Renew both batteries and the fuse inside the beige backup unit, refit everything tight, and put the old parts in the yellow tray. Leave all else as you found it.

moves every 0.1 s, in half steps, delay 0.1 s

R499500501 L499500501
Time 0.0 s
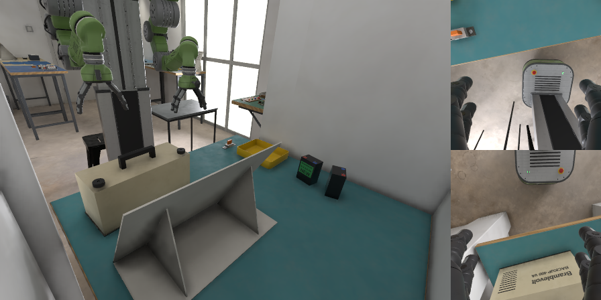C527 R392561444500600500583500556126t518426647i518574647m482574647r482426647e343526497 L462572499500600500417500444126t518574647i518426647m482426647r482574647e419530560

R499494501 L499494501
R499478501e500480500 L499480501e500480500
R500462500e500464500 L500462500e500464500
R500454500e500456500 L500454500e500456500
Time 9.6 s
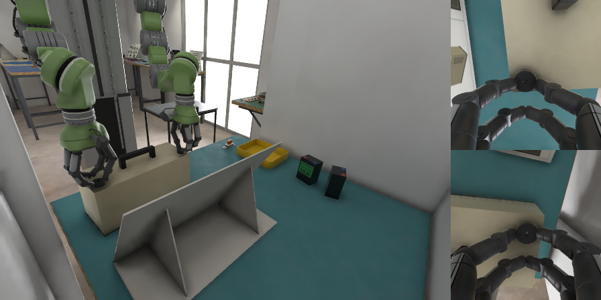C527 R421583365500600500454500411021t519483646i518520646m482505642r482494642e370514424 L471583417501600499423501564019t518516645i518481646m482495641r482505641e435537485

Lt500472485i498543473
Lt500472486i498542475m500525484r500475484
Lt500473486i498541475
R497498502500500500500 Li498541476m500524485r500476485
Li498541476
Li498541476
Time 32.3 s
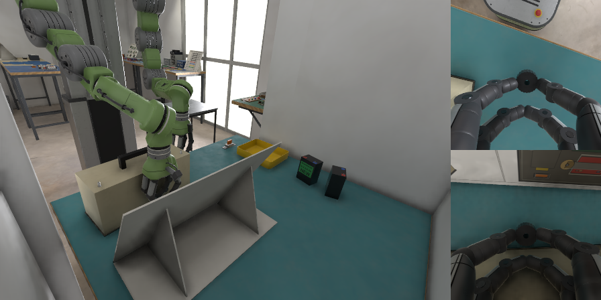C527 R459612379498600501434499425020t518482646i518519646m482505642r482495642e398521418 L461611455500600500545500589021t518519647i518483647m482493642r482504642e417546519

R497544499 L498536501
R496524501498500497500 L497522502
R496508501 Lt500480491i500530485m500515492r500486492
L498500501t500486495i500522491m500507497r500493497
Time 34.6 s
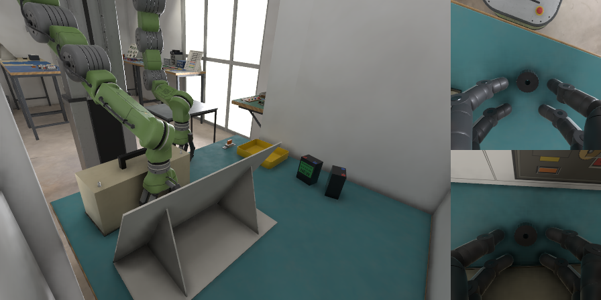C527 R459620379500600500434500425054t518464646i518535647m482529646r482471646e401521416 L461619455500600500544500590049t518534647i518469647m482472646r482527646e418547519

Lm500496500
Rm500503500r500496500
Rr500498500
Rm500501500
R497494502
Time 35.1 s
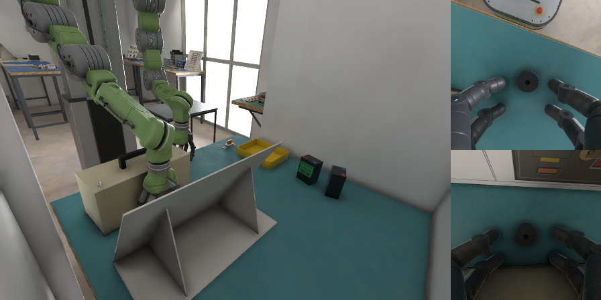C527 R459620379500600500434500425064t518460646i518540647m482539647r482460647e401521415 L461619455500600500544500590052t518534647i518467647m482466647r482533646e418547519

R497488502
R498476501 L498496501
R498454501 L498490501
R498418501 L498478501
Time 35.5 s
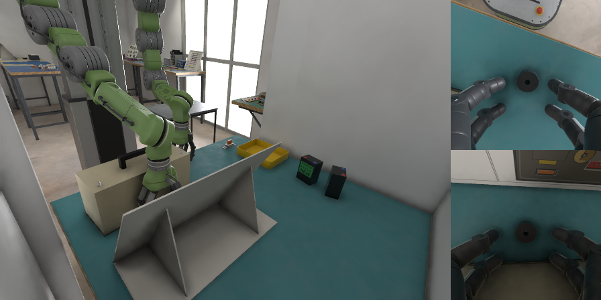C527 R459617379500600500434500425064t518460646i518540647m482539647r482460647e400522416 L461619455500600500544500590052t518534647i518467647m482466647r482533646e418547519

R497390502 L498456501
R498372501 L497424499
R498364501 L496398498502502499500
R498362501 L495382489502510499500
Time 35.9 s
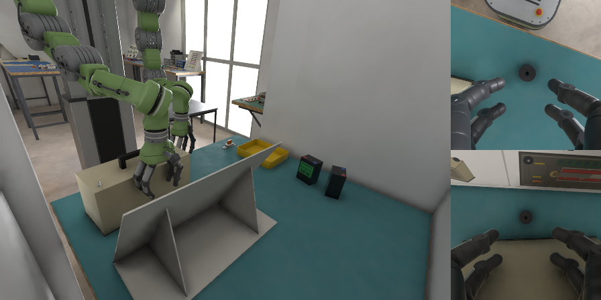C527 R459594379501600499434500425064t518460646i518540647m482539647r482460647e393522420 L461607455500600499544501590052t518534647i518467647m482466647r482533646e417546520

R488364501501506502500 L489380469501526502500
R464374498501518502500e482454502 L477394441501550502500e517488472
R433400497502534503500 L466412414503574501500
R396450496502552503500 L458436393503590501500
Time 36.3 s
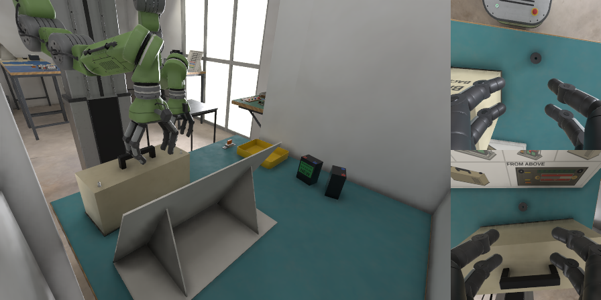C527 R454567379501600499428500430064t518460646i518540647m482539647r482460647e390515422 L458584447501600498566501576052t518534647i518467647m482466647r482533646e420543514

R372496500502564503500 L453452382503598501500
R365526512502570503500 L451460383500602500500
R369538529501572502500 L451460383498602501500
R378542552501572502500 L454460383498602501500
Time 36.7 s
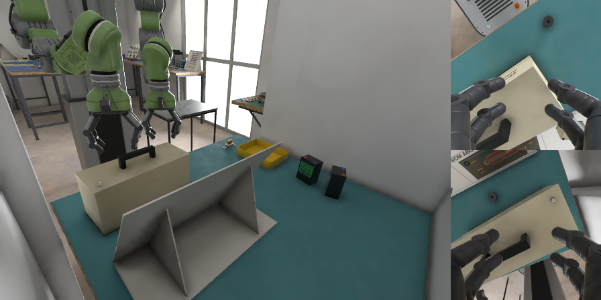C527 R429566380501600500405501469064t518460646i518540647m482539647r482460647e373518428 L449575423501600501599499515052t518534647i518467647m482466647r482533646e425535495

R390542573502572503500 L457460387498600501500
R404540590501572504500 L461462396498594501500
R414546598501568504500 L467474416497578499500
R425564595502560503500 L479496449496548501500
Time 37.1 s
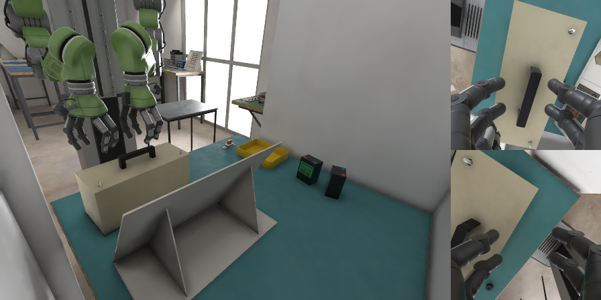C527 R407575395501600499402501519064t518460646i518540647m482539647r482460647e353527444 L440567399500600501586501448052t518534647i518467647m482466647r482533646e426524475

R440584579501548502500 L490512478496520501500
R467600547501528502500 L499512496498506501500
R487598521501510502500 Le501490504
R499574506
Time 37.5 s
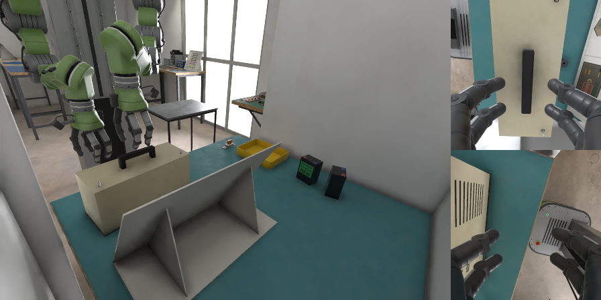C527 R397593408500600500411500546064t518460646i518540647m482540647r482460647e338533457 L438568394500600501577500436052t518534647i518467647m482466647r482533646e425521469

R499544503
Le499496506
L498498504
R499498503
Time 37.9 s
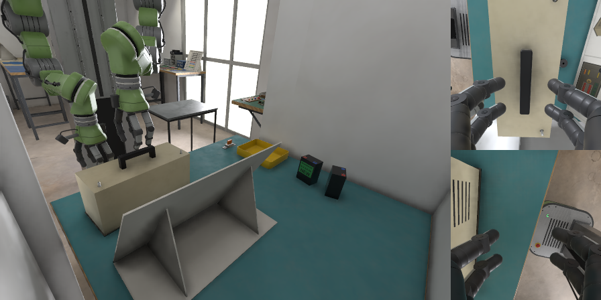C527 R397601408499600500411499546064t518460646i518540647m482540647r482460647e338536457 L438569394500600500577500436052t518534647i518467647m482466647r482533646e426520469

R499500503
hold
hold
R501500502 L502500503
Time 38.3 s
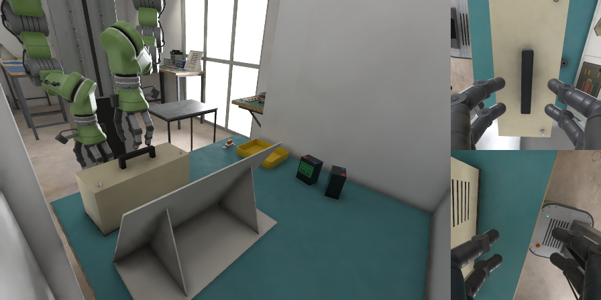C527 R397601408500600500411500546064t518460646i518540647m482540647r482460647e338536458 L438568394500600500577500436052t518534647i518467647m482466647r482533646e425520469

R501500502
L501498504
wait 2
Re500512500 L501508502t500498500i500502500m500502500r500499500e500514500
L501520502t500493500i500508500m500507500r500493500e500518500
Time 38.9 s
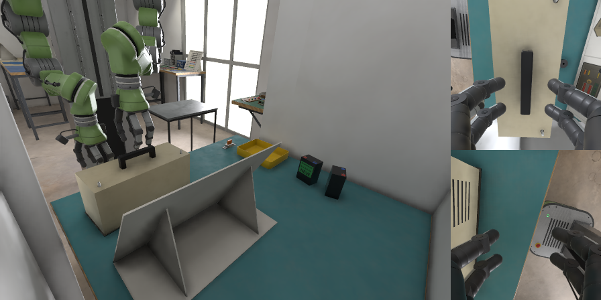C527 R397601408500600500411500546064t518460646i518540647m482540647r482460647e338536457 L438568395500600500577500436052t518534647i518467647m482466647r482533646e426520469

L499532503t500488500i500512500m500512500r500488500e501516504
L499536503t500488500i500513500m500512500r500488500
L499534503t500488500i500513500m500512500r500488500
L499524503t500488500i500512500m500512500r500488500
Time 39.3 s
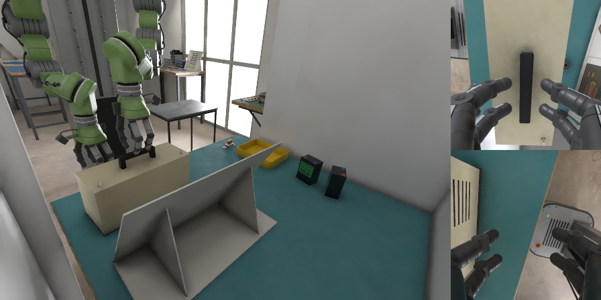C527 R397601408500600500411500546064t518460646i518540647m482540647r482460647e338538457 L438575394500600500577500436031t518523647i518477647m482476647r482524646e426524470

L499512503t500495500i500506499m500505500r500493500
Lt500498500i500502499m500505500r500495500
Lt500492497i500512495m500511496r500491496
Lt500478490i500532484m500530485r500471485
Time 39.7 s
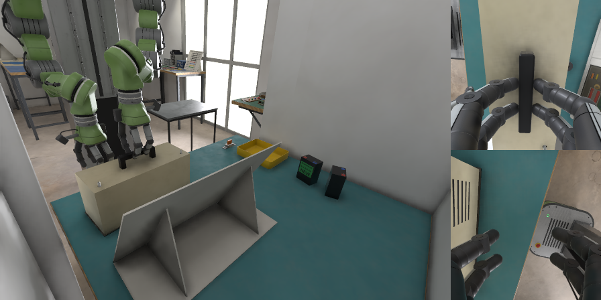C527 R397601408500600500411500546064t518460646i518540647m482540647r482460647e338538457 L438578394500600500577500436015t518515647i518485647m482485647r482515647e426525470

L499498503t500467480i500545469m500544469r500457470
L499492503t500465477i500548464m500546465r500454466
L499484503t500466478i500546466m500545467r500456467
L499474503t500467479i500546467m500544468r500457469
R499498503 L499468503m500544467r500457468
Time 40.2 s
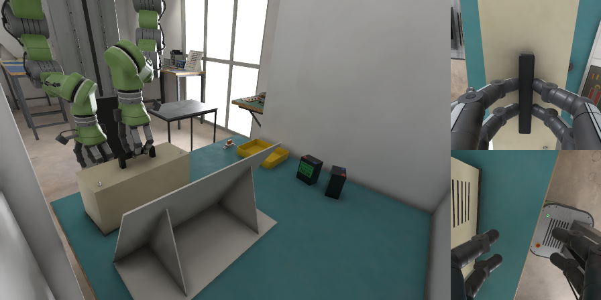C527 R397601408500600500411500546064t518460646i518540647m482540647r482460647e338538457 L438577395500600501577500436011t518513646i518486646m482486646r482513646e425525470

L499458503499502498500i500546466m500545467r500456468
L501444502
L501420502
L499398503
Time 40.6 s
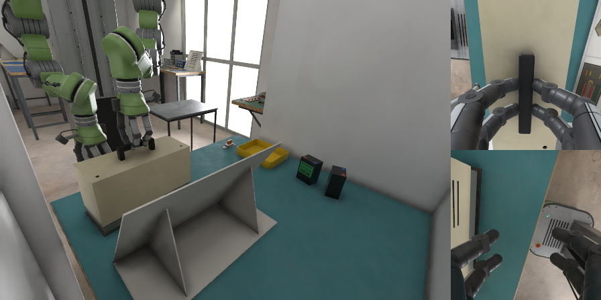C527 R397601408500600500411500546064t518460646i518540647m482540647r482460647e338538457 L438570395501600500576499435011t518513646i518486646m482486646r482513646e425522470

L498384501
L498382501
L504382502
L515390507501506502500
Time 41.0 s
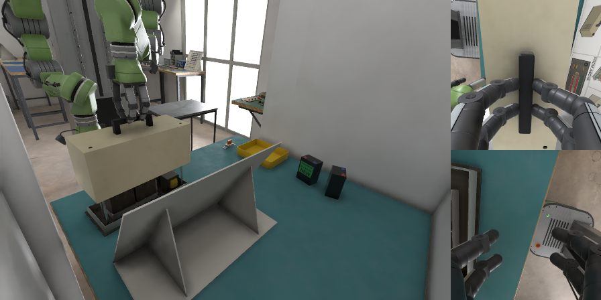C527 R397601408500600500411500546064t518460646i518540647m482540647r482460647e338538457 L438548394501600499576499435011t518513646i518486646m482486646r482513646e426510467

L551424514501520502500
L587466521500534500500
L610494526502542499500
Re502502499 L613500527500544500500e544454518
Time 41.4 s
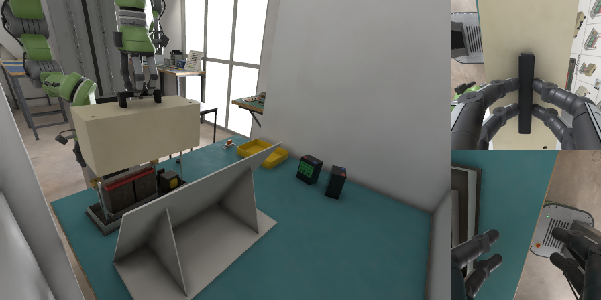C527 R397601408500600500411500546064t518460646i518540647m482540647r482460647e338538457 L448533396500600500567500426011t518513646i518486646m482486646r482513646e430497467

L611502531500546500500
L604502535499546498500
L601504545499546498500
L598502554499546498500e542504522
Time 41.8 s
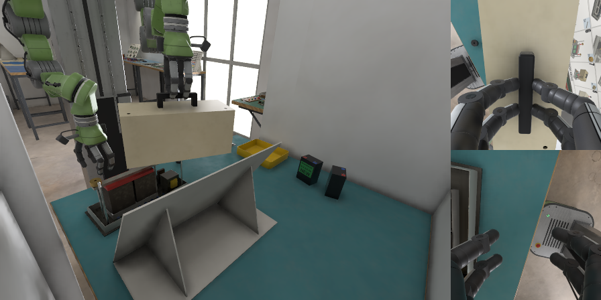C527 R397601408499600500411499546064t518460646i518540647m482540647r482460647e338538457 L471535402499600500539500408011t518513646i518486646m482486646r482513646e440491471

Re502496499 L593504565499546498500e525510512
Re502496499 L587504574499546498500e534510532
L580502581499546498500
L573506588502546499500
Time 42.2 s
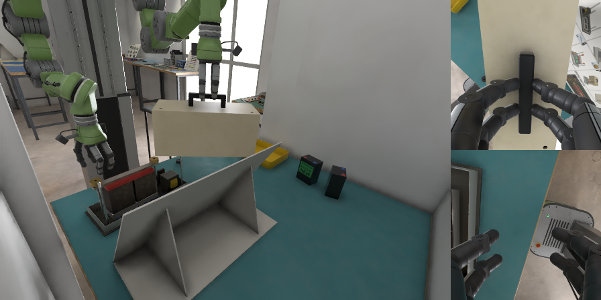C527 R397601408500600500411500546064t518460646i518540647m482540647r482460647e338538457 L491536415500600499507499400011t518513646i518486646m482486646r482513646e448492477

L567508590502546499500e519508542
L562514591500544500500e518518541
Re502498499 L555538581500538500500e516532538
L547558569502532499500e511532531
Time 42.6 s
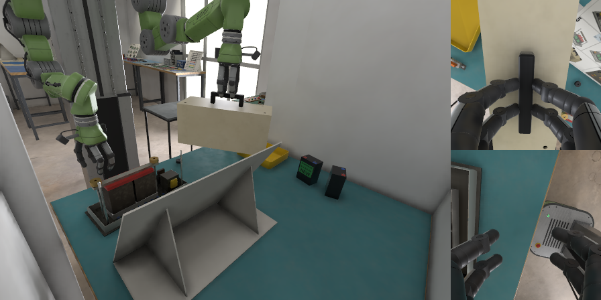C527 R397601408500600500411500546064t518460646i518540647m482540647r482460647e338539458 L506539433500600499475499403011t518513646i518486646m482486646r482513646e452494486

L531584549502522499500
L516600528502512499500
L504608509
L498604501499502498500
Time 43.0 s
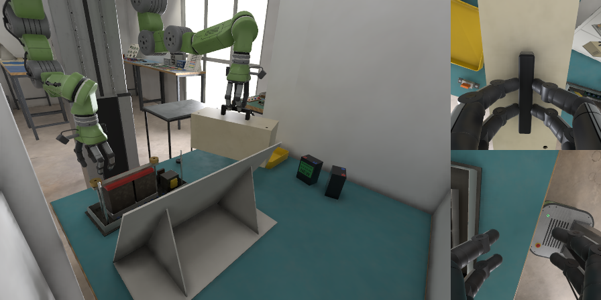C527 R397601408500600500411500546064t518460646i518540647m482540647r482460647e338538457 L513556444500600500458500409011t518513646i518486646m482486646r482513646e453503491

L494588499
L496566501
L496542501
L497522499
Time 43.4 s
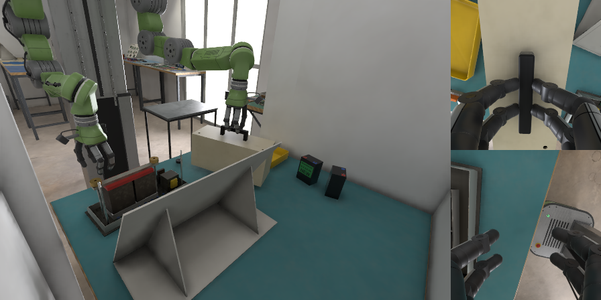C527 R397601408500600500411500546064t518460646i518540647m482540647r482460647e338538457 L514575444500600500457500410011t518513646i518486646m482486646r482513646e453513492

L497508499
L497500499
hold
L496496501
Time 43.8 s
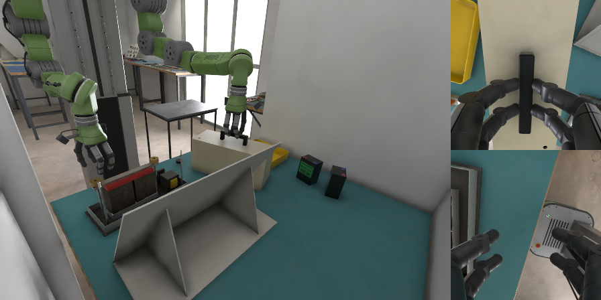C527 R397601408500600500411500546064t518460646i518540647m482540647r482460647e338538457 L514579444500600500457500410011t518513646i518486646m482486646r482513646e452514492

Lt500467478m500545466r500456467
hold
L496494501
Lt500466478i500547465m500546464r500455466
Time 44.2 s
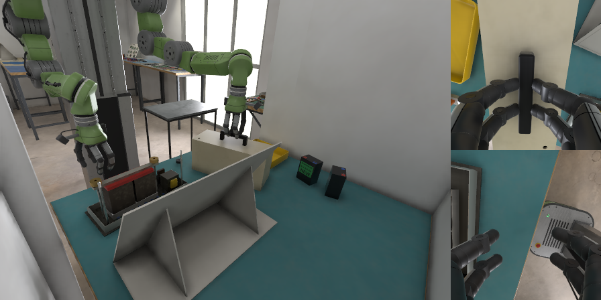C527 R397601408500600500411500546064t518460646i518540647m482540647r482460647e338538457 L513579444500600500457500410011t518513646i518486646m482486646r482513646e452514492

L496494501t500466477i500548464m500547463r500454465
hold
hold
R504492492 Lt500471483i500541473m500540473r500461474
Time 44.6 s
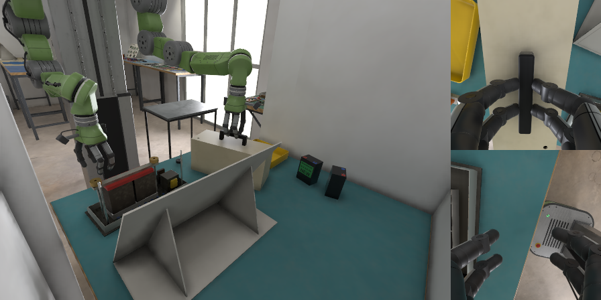C527 R397601408500600500411500546064t518460646i518540647m482540647r482460647e338538457 L513579444500600500457500410011t518513646i518486646m482486646r482513646e452514492

R513482479 Lt500488495i500518493m500518493r500483493
R526466460 Lt500501500i500500501m500500501r500500501
R538452442 L498492501t500501500i500499500m500499500r500501500
R550440427 L498480501t500501499i500499499m500499499r500501499
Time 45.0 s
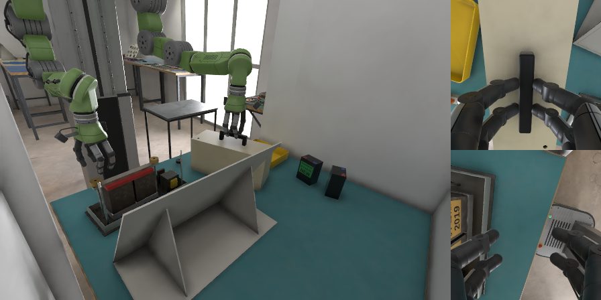C527 R401596402500600500411500546064t518460646i518540647m482540647r482460647e342538454 L513579444500600500457500409015t518515647i518485647m482485647r482515647e452514492

R554434419 L494468499500502500500t500501499i500499499m500499499r500501499
R556432416 L469466487500512500500t500504499i500495499m500495499r500504499
R556434418 L439474474501524502500t500511500i500489500m500489500r500511500
R549448426 L409488458501538502500t500516501i500484500m500484500r500515500
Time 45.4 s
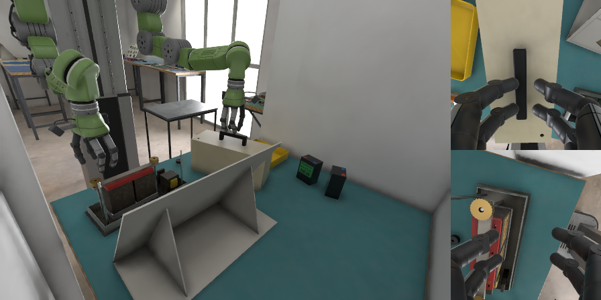C527 R413583385499600500411499546064t518460646i518540647m482540647r482460647e357534440 L509573442500600499452500412020t518518645i518482646m482482646r482518646e451513492

R540468439 L391502446502546499500t500518501i500482501m500482501r500518501
R523496463 L380510441500550500500t500514500i500485500m500485500r500515500
R507516488 L380510442501550502500t500508500r500510500
R497518502 L381510443501552502500r500505500
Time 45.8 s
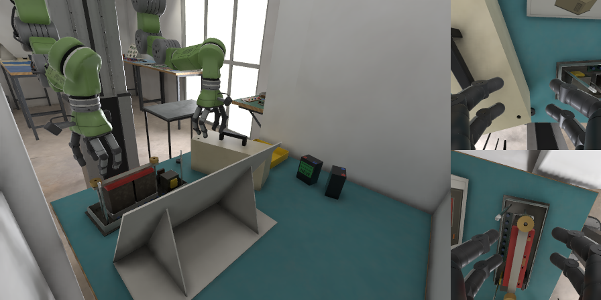C527 R420579374499600501411499546064t518460646i518540647m482540647r482460647e368530429 L487573430501600500426500432059t518538646i518463647m482463647r482537646e440514492

L381510443498552501500m500498500
L381512443498550501500
L384512444499548503500
R501500502 L393510447499546503500e472494473
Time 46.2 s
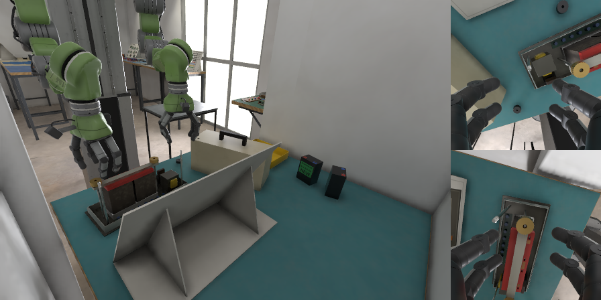C527 R420580374500600500411500546064t518460646i518540647m482540647r482460647e367531429 L463576418501600500407501463063t518540646i518460646m482460646r482539646e432515489

L405510453499542503500e476494473
L436518471498528501500e485500481
L470522489498512501500
L493514500
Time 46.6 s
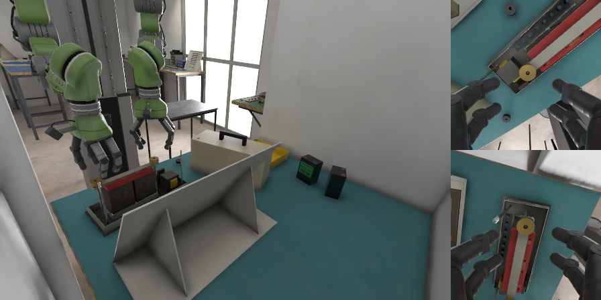C527 R420581374500600500411500546064t518460646i518540647m482540647r482460647e367531429 L446579409501600500401501488064t518540646i518460646m482460646r482539647e426514484

L499504503
hold
hold
hold
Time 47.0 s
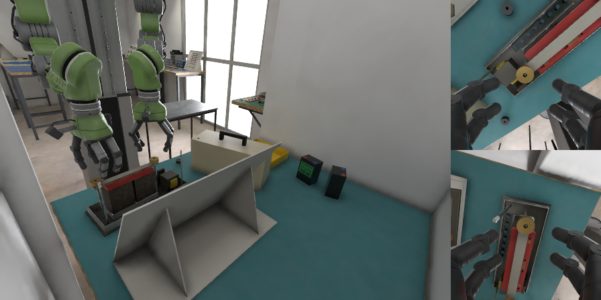C527 R420581374500600500411500546064t518460646i518540647m482540647r482460647e367531429 L446580409500600500401500488064t518540646i518460646m482460646r482539647e426515484

hold
L501500502
R497496502
hold
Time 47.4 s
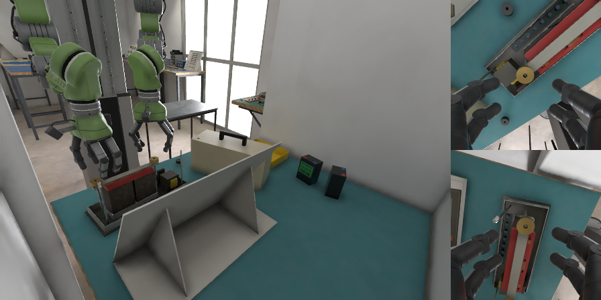C527 R420581374500600500411500546064t518460646i518540647m482540647r482460647e367531429 L446580409500600500401500488064t518540646i518460646m482460646r482539647e426515484

hold
hold
R499508503t500506500i500494500m500494500r500506500 L501508504t500494500i500506500m500506500r500494500
R502518503t500511500i500489500m500489500r500511500 L501518504t500489500i500511500m500511500r500489500
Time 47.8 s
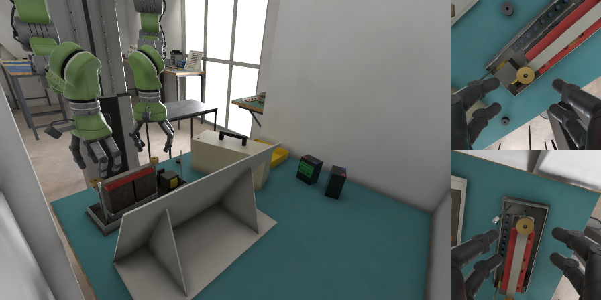C527 R420580374500600500411500546064t518460646i518540647m482539647r482460647e367531429 L446580409500600500401500488063t518540646i518460646m482460646r482539647e426515484

R502528503t500512500i500488500m500488500r500512500 L501530504t500488500i500512500m500512500r500488500
R502534503t500512500i500488500m500488500r500512500 L501534502t500488500i500512500m500512500r500488500
R499532503t500511500i500488500m500488500r500512500 L501532502t500488500i500512500m500512500r500488500
R499522503t500511500i500487500m500488500r500512500 L499522503t500489500i500512500m500512500r500488500
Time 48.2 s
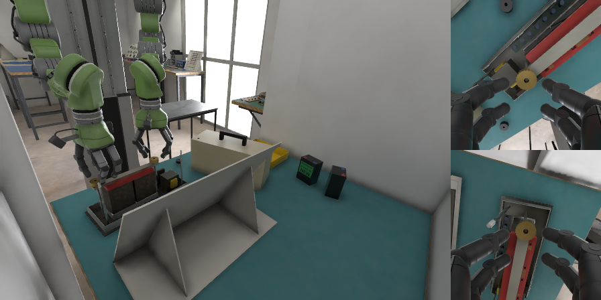C527 R420587374499600500411499546036t518475646i518527647m482526647r482474647e367533429 L446587409500600500401500488035t518525646i518474647m482473647r482526647e426517484

R499510503t500504499i500492498m500492498r500507498 L499510503t500496499i500507498m500507498r500493498
Rt500516494i500476490m500476490r500523490 L499502503t500485494i500521491m500521491r500479491
Rt501528485i500459476m500462477r500538477 Lt500473485i500537478m500536478r500464478
Rt501536479i500452466m500458470r500542470 Lt500465479i500546468m500541471r500459471
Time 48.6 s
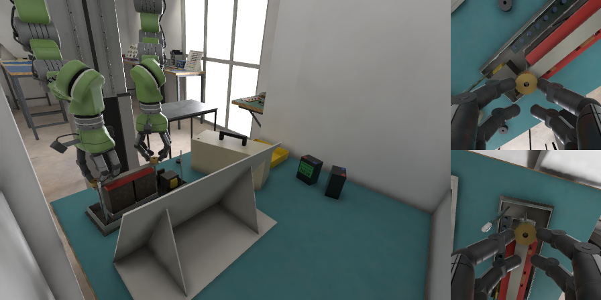C527 R420589374500600500411500546021t518481646i518519646m482507642r482492642e367534430 L446589410500600500401500488022t518519646i518481645m482491642r482509642e427518484

R499498503t500535479m500468476r500532477 Lm500530478r500470478
Rt500536479i500451466m500467476r500533476 Lt500464479i500547468m500532478r500468478
R495498503500476500500 L498498501500476500500
R489498505500432500500 L492496498500430500500
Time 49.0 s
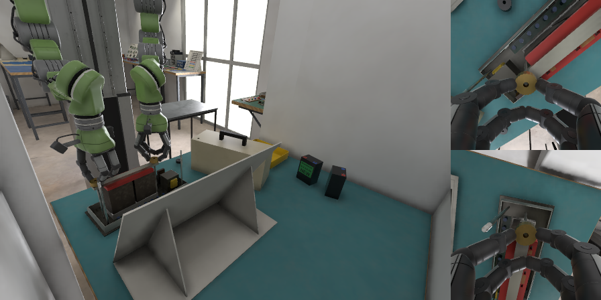C527 R420589374500600500411500545020t518483645i518518646m482504640r482495640e367534430 L446589409500600500401500487020t518518645i518482645m482495640r482504640e426518484

R482498505500396500500 L487496495499394498500
R479498502500380500500t499534480i500452467m500468476r500532477 L485496493499380498500
R479498497500376500500i500453468m500469477r500531478 L488496489500374500500
R481498494500376500500 L493496486500374500500
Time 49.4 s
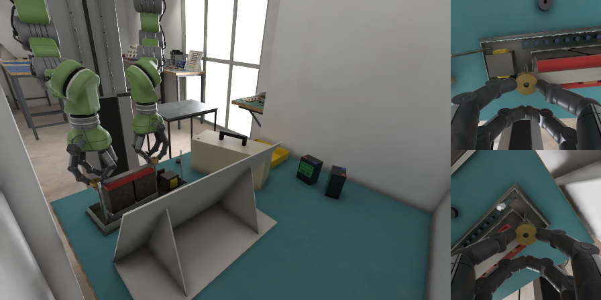C527 R417589375500600500404500473020t519482645i518518646m482504641r482495641e365532431 L443589408500600500434500425020t518518645i518482645m482495641r482504641e426521483

R484498491500378500500t499534481i501454469m500469478 L497496485500374500500
R487498487500382500500 L500496486499378498500
R492498488500408500500 L502498489499406498500
R497498495500452500500 L502498496499452498500
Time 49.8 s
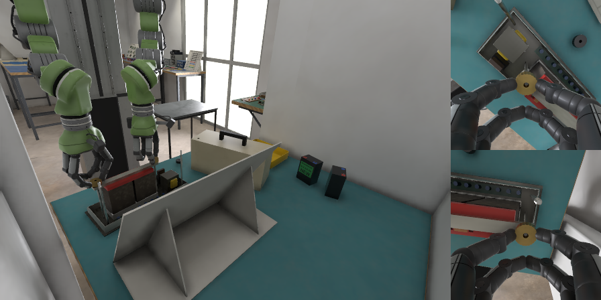C527 R414589372500600500457500410020t518482645i518518646m482504641r482495641e364530431 L442589404500600500515500401020t518518645i518482645m482495641r482504641e426523480

L502496503500484500500
Rt500533481i501454470m500470478r500530479
hold
R499498503498504501500t500518493i501474489m500483491r500517491 L501498504500502500500t500481492i500527488m500518490r500482490
